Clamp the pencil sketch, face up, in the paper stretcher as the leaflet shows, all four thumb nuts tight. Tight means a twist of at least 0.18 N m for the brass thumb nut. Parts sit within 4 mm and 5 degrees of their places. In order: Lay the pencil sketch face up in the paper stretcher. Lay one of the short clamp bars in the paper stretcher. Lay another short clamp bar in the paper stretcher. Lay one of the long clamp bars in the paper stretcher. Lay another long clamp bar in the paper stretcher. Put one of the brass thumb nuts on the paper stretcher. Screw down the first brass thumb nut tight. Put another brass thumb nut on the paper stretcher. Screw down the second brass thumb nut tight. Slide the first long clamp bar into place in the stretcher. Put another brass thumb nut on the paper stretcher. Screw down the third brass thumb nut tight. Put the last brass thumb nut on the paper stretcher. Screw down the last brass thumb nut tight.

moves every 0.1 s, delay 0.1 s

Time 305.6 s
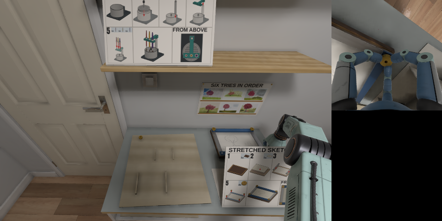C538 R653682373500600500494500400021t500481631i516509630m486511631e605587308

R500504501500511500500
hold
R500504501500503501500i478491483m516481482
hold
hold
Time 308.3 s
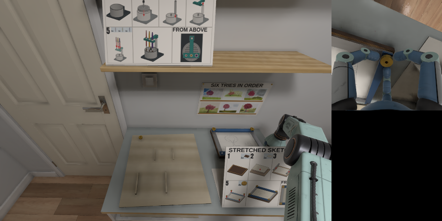C538 R653682373500600500479500402034t500475633i522512632m479513633e605588308

R500486500
R500482500
R500483500
R500489500
R500495500
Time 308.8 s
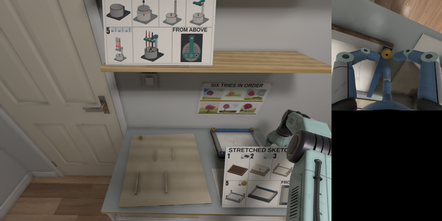C538 R653674373500600501479501402034t500475633i522512632m479513633e604583307

hold
hold
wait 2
B500504500
B500508500
B500513500
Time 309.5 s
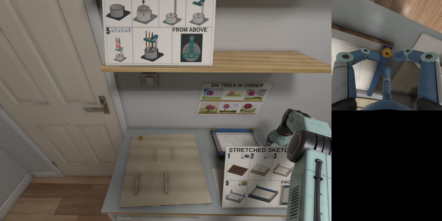C538 R653674373499600500479500402034t500475633i522512632m479513633e604582307

B500517500
B500521500
B500524500
B500527500
B501530500
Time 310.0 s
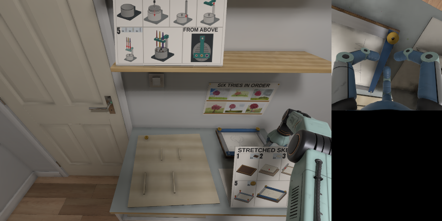C538 R653674373500600500479500402034t500475633i522512632m479513633e604582307

B501533500
B500535500
B500537500
B500538500
B500538500
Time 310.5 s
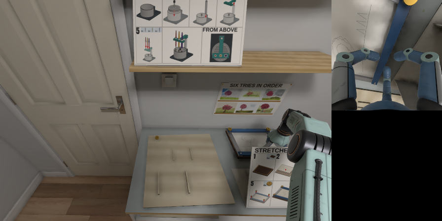C538 R653673373500600500479500402034t500475633i522512632m479513633e606582307

B501537500
B501536500
B500536499
B500535499
B500533500
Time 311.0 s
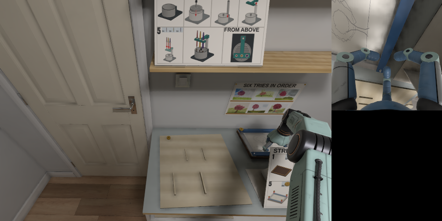C538 R653674373500600500479500402034t500475633i522512632m479513633e606582307

B500530500
B500527500
B501523500
B501520500
R501500500 B500517500
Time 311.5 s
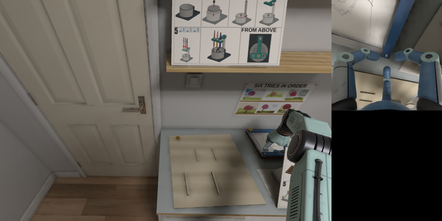C538 R653673373500600500479500402034t500475633i522512632m479513633e606582307

B500512500
B500507500
B500503500
hold
hold
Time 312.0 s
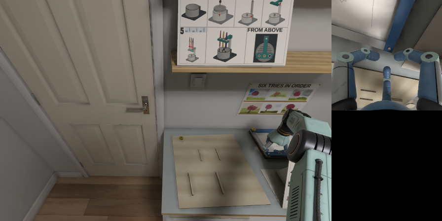C538 R653673373500600500479500402034t500475633i522512632m479513633e604582307

hold
hold
R496500501500497500500
R490500503500492500500t500498500i502501500m497501500
R481500505500485499500
R472500508500477499500t500498500
